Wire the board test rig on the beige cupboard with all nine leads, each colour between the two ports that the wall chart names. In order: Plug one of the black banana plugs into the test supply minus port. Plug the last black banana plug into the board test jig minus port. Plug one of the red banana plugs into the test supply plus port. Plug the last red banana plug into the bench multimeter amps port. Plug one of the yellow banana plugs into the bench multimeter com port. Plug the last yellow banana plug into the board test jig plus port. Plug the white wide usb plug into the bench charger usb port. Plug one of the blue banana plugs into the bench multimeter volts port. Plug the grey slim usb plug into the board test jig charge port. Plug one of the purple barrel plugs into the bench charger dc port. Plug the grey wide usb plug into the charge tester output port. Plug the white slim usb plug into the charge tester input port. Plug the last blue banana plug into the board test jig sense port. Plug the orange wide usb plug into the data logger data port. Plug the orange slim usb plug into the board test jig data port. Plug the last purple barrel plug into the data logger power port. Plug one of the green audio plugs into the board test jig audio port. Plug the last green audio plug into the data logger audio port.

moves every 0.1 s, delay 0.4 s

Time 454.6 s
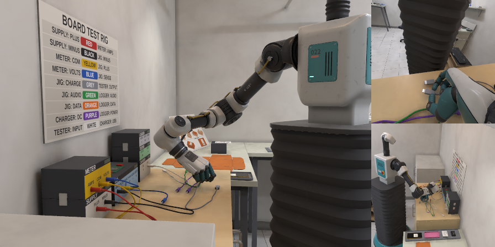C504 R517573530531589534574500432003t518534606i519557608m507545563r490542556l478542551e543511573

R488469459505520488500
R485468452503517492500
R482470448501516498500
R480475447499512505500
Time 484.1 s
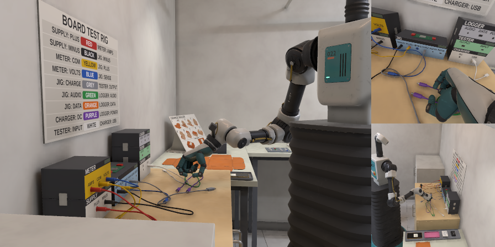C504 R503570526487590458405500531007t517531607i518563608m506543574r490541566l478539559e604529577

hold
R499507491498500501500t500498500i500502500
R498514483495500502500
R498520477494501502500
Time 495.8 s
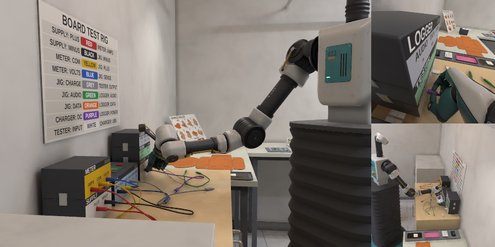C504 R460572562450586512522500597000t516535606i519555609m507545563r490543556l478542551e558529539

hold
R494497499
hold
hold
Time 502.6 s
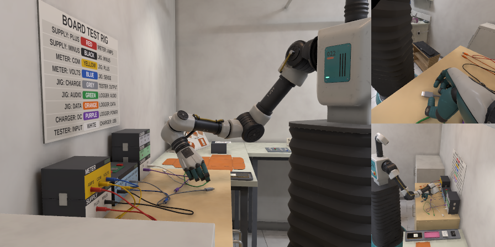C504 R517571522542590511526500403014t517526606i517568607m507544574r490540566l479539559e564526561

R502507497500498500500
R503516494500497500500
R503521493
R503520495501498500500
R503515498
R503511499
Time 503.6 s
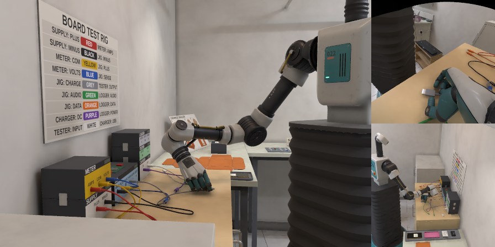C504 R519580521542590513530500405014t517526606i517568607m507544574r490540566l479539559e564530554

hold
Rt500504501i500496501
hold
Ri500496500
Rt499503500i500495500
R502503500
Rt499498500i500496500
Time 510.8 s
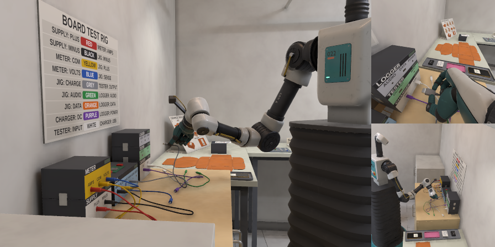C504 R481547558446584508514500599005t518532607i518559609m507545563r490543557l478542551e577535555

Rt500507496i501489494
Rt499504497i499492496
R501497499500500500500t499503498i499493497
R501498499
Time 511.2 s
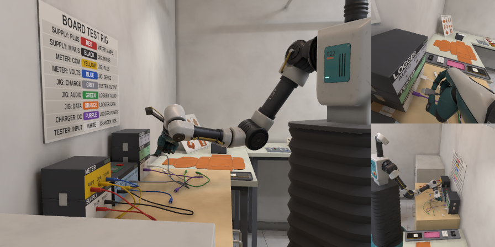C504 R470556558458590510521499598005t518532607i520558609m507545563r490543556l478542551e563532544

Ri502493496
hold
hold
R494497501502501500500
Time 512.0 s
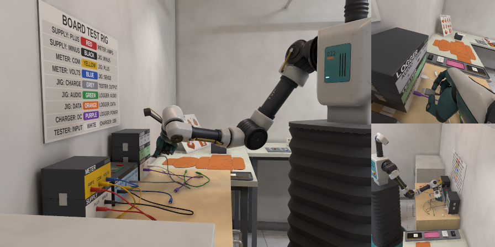C504 R470556558458590511522498598005t518532607i519558609m507545563r490543556l478542551e562531543

R497497500
hold
hold
hold
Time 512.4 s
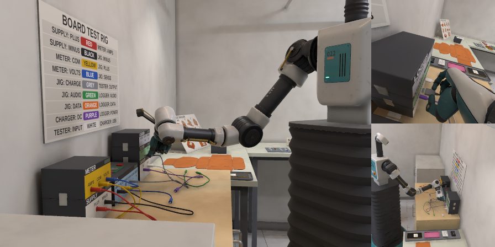C504 R464556559460590516523493597005t518532607i519558609m507545563r490543556l478542551e557528539

hold
R500499499t500504497i501492496m500500501r500500501l500500501
R498498499t500508496i501490494
R497498499t500509495i501489493r499500500
Rm500500499
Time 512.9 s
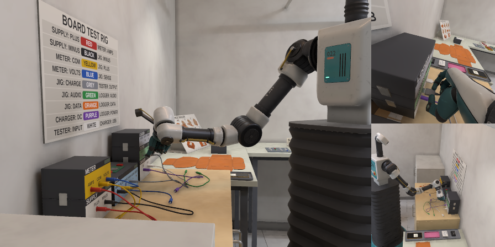C504 R463556559459590516523493597005t518532607i519558609m507545563r490543556l478542551e556528538

R498498499l500500499
R497497499500500499500t501510495i503487493r500500499
R496496499499500493500
R496494499498500488500t501512493i502486491
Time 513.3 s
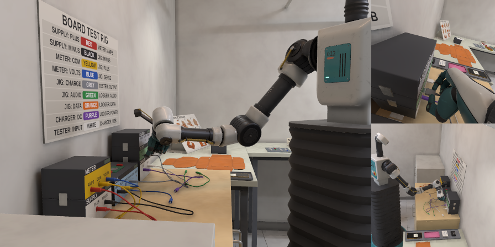C504 R462556559460590517524493597005t518532607i518558609m507545564r490543557l478542552e555527537

R497497499499500496500t502513493i498485490
R498501499502500508500t503515491i498483488
R501505499503500518500t505517490i501481486
R502504499503499520500t505519489i504479485
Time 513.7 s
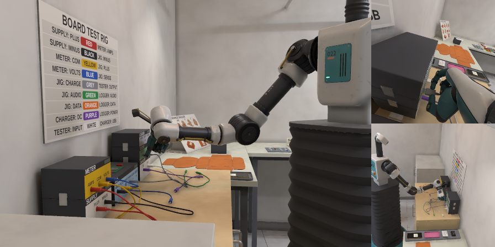C504 R462555559464592516523492597004t517533607i524558609m507545563r490543556l478542551e553526536

R502502500502499514500t505519488
R501500500501500507500
R500499500
hold
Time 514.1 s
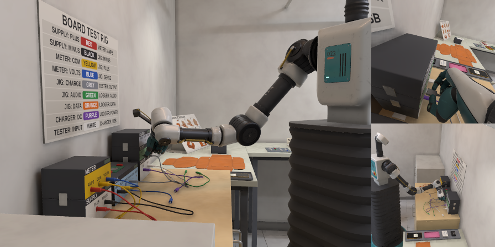C504 R461556559455588517524493597004t516533607i519559609m507545563r490543556l478542551e554527536

hold
R499496502499500492500
R498494503498500485500
R496492503497500479500
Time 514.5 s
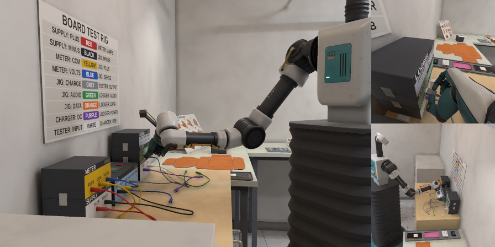C504 R461556559447583518524494597004t518532607i518558609m507545563r490543556l478542551e558530538

R496493502498500481500
R497496502499500494500
R498501501501500508500
R499504501502500518500
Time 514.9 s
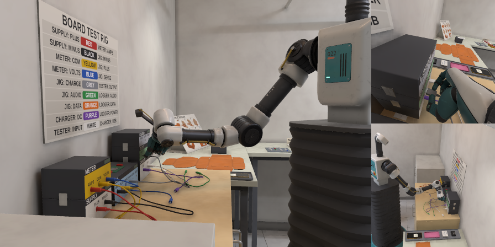C504 R461556559457589517523493597004t517532607i518558609m507545563r490543556l478542551e556528537

R498503501503500519500
R497500501501500507500
R496496501499501492500
R495493501498501482500
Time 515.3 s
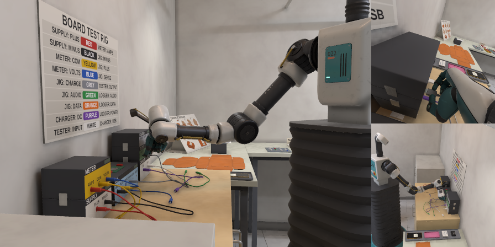C504 R461556559461591516523493597004t517533607i518559609m507545563r490543556l478542551e552525536

R494493501498500481500
R496496501499500494500
R498500501501500508500
R499503500503500519500
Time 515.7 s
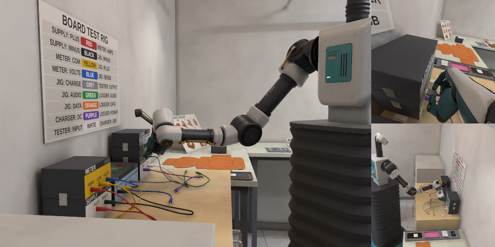C504 R460556560458589516524493597004t516533607i518559609m507545563r490543556l478542551e555527537

R499503500503500519500
R498501500501500509500
R497498500499500496500
R496496500498500488500
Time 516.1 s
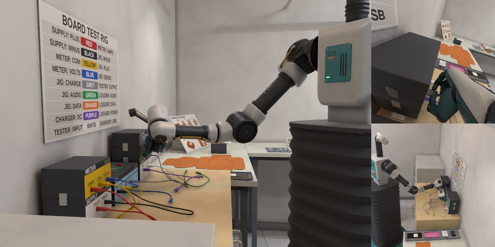C504 R460556560461591516523493597004t516533607i518559609m507545563r490543556l478542551e551524536

R495495500498500487500
R496496500500500494500
R496498500501500501500
R496499500501500504500
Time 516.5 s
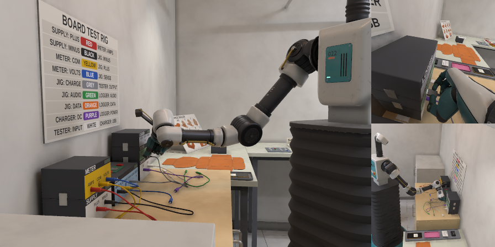C504 R460556560455587517524494597004t516533607i518559609m507545563r490543556l478542551e555527537

hold
hold
R499498500t504515493i504483489
R501498500t501505498i501494497
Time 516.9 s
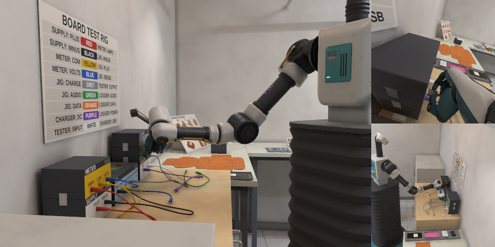C504 R460556560461590517523492597004t516533607i518559610m507545563r490543556l478542551e552525536

Rt500499500i500501500
R502499500t500497500i500503500
R507499498498497500500t500494501i499506500
R513500497496494501500t501493502i499508499m500499505r500498503l501499504
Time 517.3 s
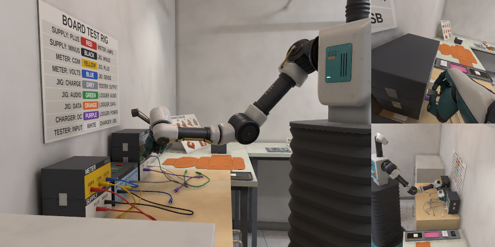C504 R460556560459590516523493597004t516533607i518559610m507545563r490543556l478542551e552525536

R516501497495493501500t501497499i499505498m500498507r500498506l501499503
R515502498495493502500t501501499i500501499m500499509r500499504l501498506
R510501499497495501500i500499499r500500502l500499503
Rm500501504r500500502l500500503
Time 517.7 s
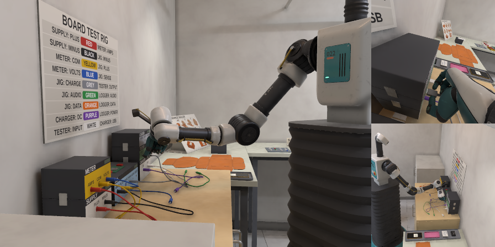C504 R461556559459590514521494598011t516528607i518563610m507545563r490543556l478541551e554526537

Rt501501500l500500502
Rr500500502
Rm499500501r500500502l501500502
Rt500504499i500495500r500499503l501500502
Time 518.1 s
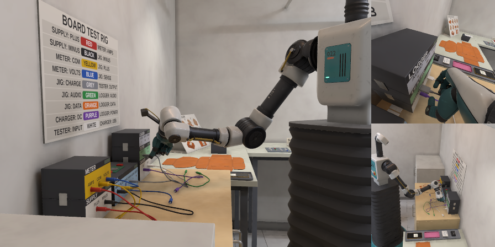C504 R465557559456590506513500599012t517528607i517566608m507543572r490541561l478539556e560530544

Ri501495500
Rt500504500i501495500
Ri501495500r500500501
Rt500502500i500495500
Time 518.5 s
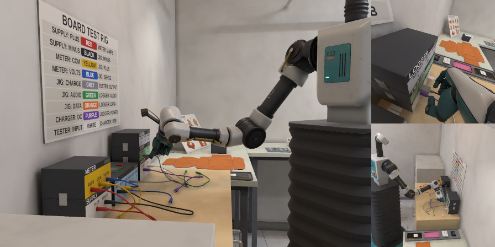C504 R465557559457590506513500599011t518529607i517566608m506544574r490541564l478539559e561530544

Rt500498500i500495500
Rt500496500i500495500
Ri501495500
Rt500499500i500497500
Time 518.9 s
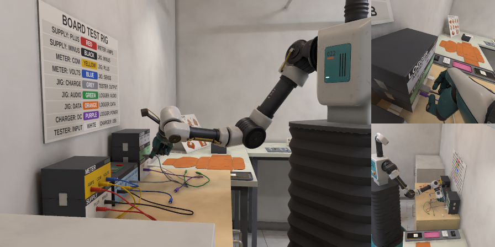C504 R465557559457590506513500599004t518533607i519559608m506544574r490540566l479539560e561530544

Rt500505499i500497498r500500499l500500499
Rt500505500i500497499r501500500l500499500
Rt500505500r500500501
Rt500504500r500500501
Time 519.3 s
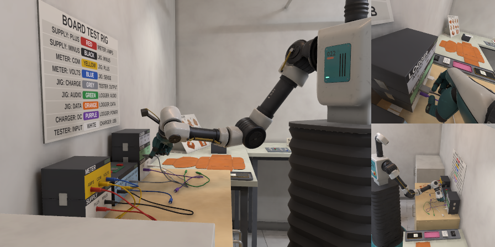C504 R465557559457590506513500599004t517530607i519554608m506543574r490540566l479539560e561530544

Rt500500499i500499500
Rt501505497i501495497m500500499r500500498l500501499
Rt501504498m500500498r500500497l501501498
Ri501496498m500500497
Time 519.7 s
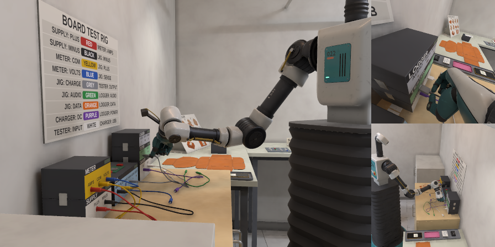C504 R465557559457590506513500599000t517535607i519552608m506543574r490540566l479539560e561530544

R500497499i501496498r500501498l500500498
Rt501505498i501495497m500500498r500501498l500500498
Ri501494497m500500498r500501498l500500498
Rt501506497i501493496m500500498r500501498l500501498
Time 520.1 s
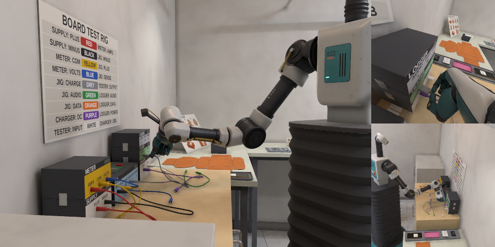C504 R465557559457590506513500599000t518536606i519551608m506543572r490540564l479539558e561530544

Rt501507497m500500498r500500498l500501498
Rt501508496i502492495m500500498
Rr500500498
Rt501509496m500501498l500500499
R499498500t501510495i502491494
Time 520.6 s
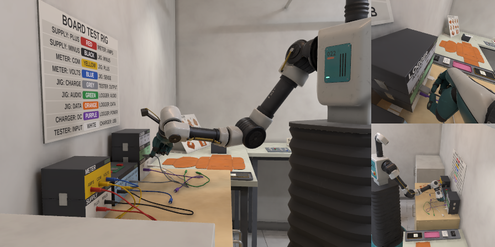C504 R465557559457590506513500599000t518536606i519551608m506543569r490541561l479540556e561530544

Ri502490493r499501499l500500499
R498498500
R497497499t502511494i503489492m500500498r500501498l500501499
R495497499
R494499498t502512494i502488492l501501498
R494500498t502513493i503487491m500500499r500501499
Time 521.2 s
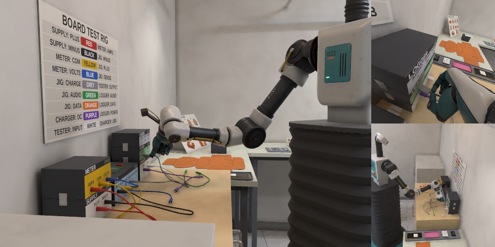C504 R465557559457590506513500599000t517536606i519551608m506545566r490541559l478540554e560530544

R494500498
R494498499
R494494499
R494490499
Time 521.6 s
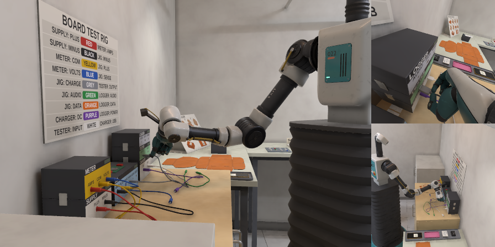C504 R465557559457590506514499599000t517537606i519551608m506545564r490542558l478541552e560530543

R493490499m500501499r499500499l500500499
hold
R494499499
R496502498
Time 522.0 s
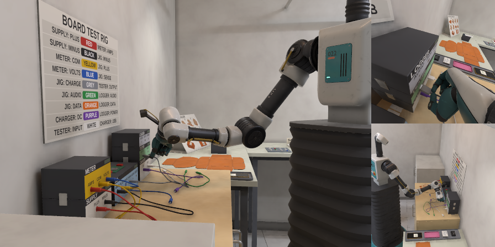C504 R465558559457590506514499599000t516537606i519551608m506545564r490543557l479542551e560530543

R496502498
R495500498
R495498498
R495496498
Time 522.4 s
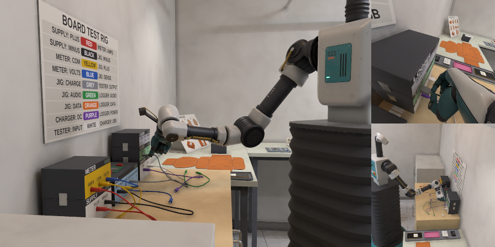C504 R464556559457590506514499599000t516537605i519552609m506546563r489543556l478542551e559529543

hold
R495497498
hold
hold
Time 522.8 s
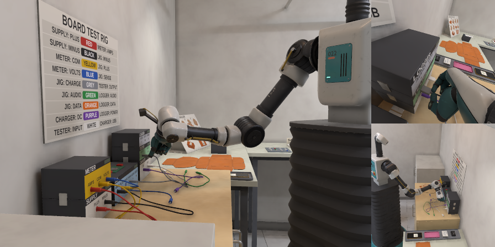C504 R463557559457590506514499599000t516537605i519552609m506546563r489543556l478542551e559529543

hold
R498498499t504511495i503489492m500499500l500500501
R501498500t503503498i501498496m500498503r500499504l501498502
R501499500500500500500t502495501i499509499m500498508r501496506l501498505
R501498500t501492502i498513499m500499510r501498505l501498507
Rt501491503i498514501m500500507l500499506
R502495500i499507501m500500504r500500502
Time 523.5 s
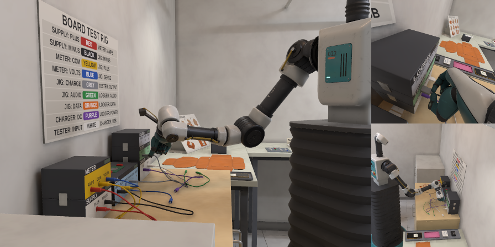C504 R463557559457590506514500599000t516537605i519552609m506545563r489543556l478542551e559529543

R503492499t501497499i500502500m500500502r500500502l500500502
R505489499t500500499
R508486498r500500502
R512484498r500500502
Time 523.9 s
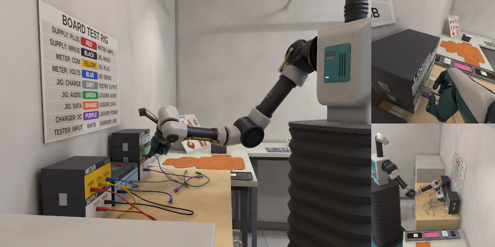C504 R463557559457590506513500599008t517531607i518564608m506543573r490540562l479539558e559529544

R519485497
R526488497
R531492498500500502500
R531496500500500505500
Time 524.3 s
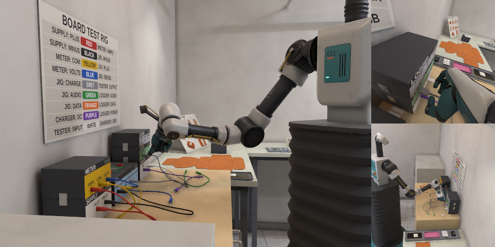C504 R465554559457590506514500599011t518528607i518566608m506543574r490540564l479539559e560529544

R532500502501500506500
R532500503501500506500
R527500503
R519499502500500501500
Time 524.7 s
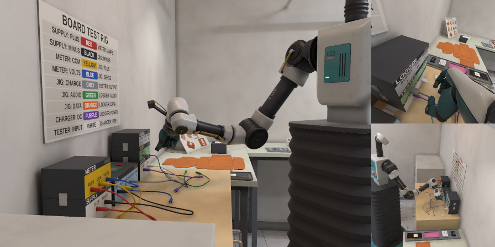C504 R473549558456590506513500599011t518529607i518566608m506543574r490540565l479539560e565532549

R510499500500500499500
hold
hold
hold
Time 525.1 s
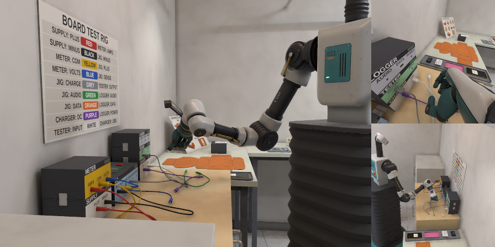C504 R484550560450586507513500599011t518529607i518566608m506543574r490540566l479539560e576534557

hold
B501500499
B507500490
B518498475
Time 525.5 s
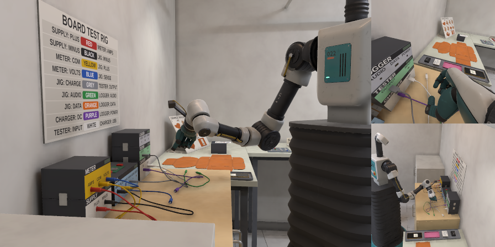C504 R487550560450586507513500599011t518529607i518566608m506543574r490540565l479539560e578535558

B529497460
B535496451
B535497452
B528497461
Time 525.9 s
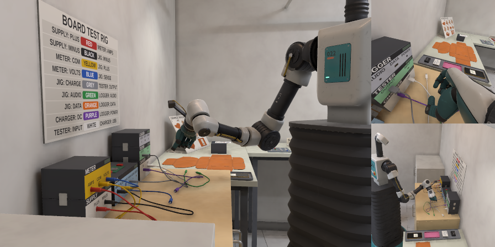C504 R487549561450586507514500599011t518529607i518566608m506543574r490540566l479539560e578535558

B516499477
hold
hold
hold
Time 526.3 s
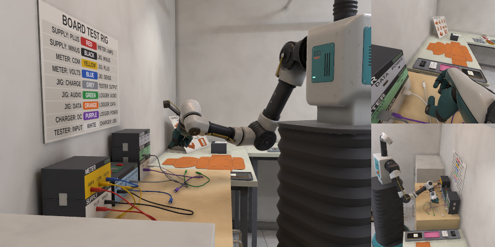C504 R483550573452587513526500596011t518529607i518566608m506543574r490540566l479539560e574535559

hold
hold
hold
hold
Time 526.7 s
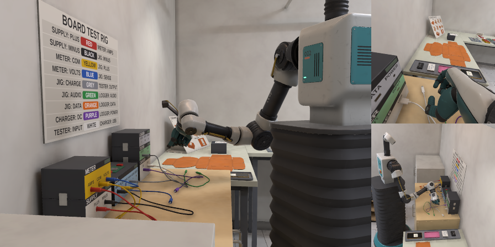C504 R484550578452586515530500595011t518529607i518566608m506543574r490540566l479539560e574534561

hold
hold
R500506503501507502500
R498516508502514505500
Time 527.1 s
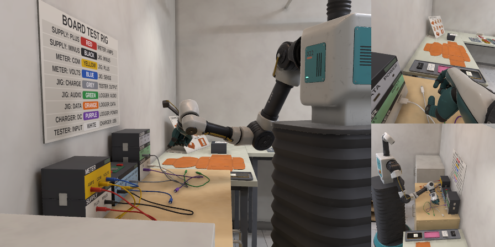C504 R484550577452587515530500595011t518529607i518566608m506543574r490540566l479539560e574535560

R495529515502523505500
R493536520503527505500
R493536520502528503500
R494531517502526503500
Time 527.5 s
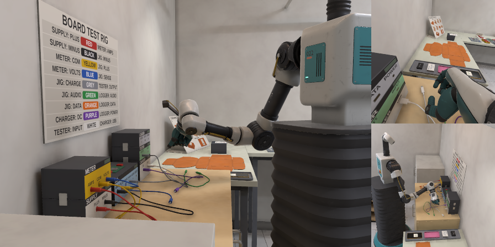C504 R484550578452586517532500595011t518529607i518566608m506543574r490540566l479539560e573535559

R496521512502520502500
R498513507502514502500
R500505503501508501500
hold
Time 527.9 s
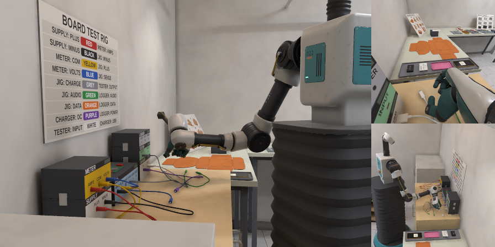C504 R482563586455583534561500580011t518529607i518566608m506543574r490540566l479539560e566535552

hold
hold
R496507503t500499500i500501500
R491516506499499499500
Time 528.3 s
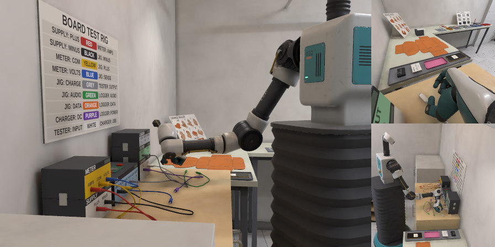C504 R480569590462581545576500565011t518529607i518566608m506543574r490540566l479539560e559533548

R488523508
R489522507499499499500
R493518505
R497512502
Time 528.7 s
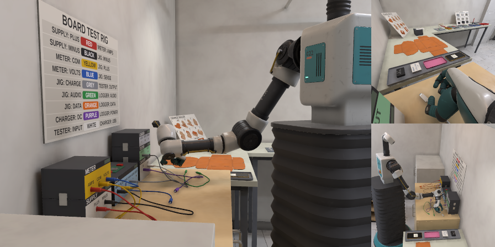C504 R480571590462581545576500565012t518528607i518566608m506543574r490540566l479539560e558533547

R500506500
hold
Rr500500501
hold
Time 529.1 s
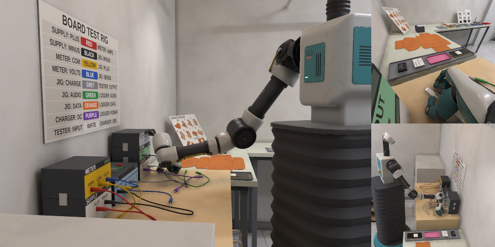C504 R476580593463582544576500565012t518528607i518567608m506543574r490540566l479539560e553530545

hold
Rt500505500i500495500
hold
Ri500495500
Ri501495500
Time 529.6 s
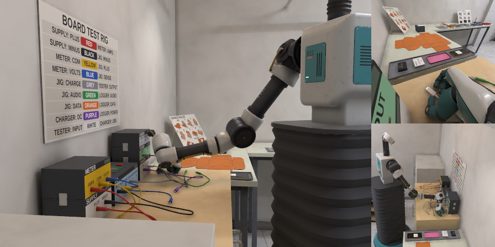C504 R476580593463582543576499565013t518528607i518567608m506543574r490540566l479539559e552530545

Rt500501500i501495500
Rt500497500i501495500
Rt500500499i500498499
Rt501505497i501495497m500500498r500501498l500500498
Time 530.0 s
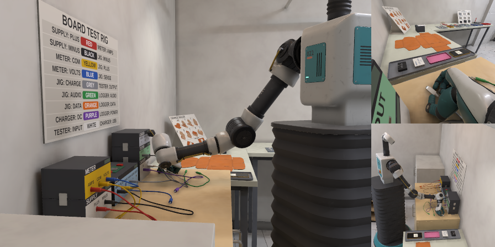C504 R476580593463582543576499565006t518532607i518562608m506543574r490540566l479539559e551530545

Rt501510496i501492495m500500497r500500497
Rt501510496i502492496m500500497l501500497
Ri502491496m500500497r500500497
Rm500500497r500500497l501501497
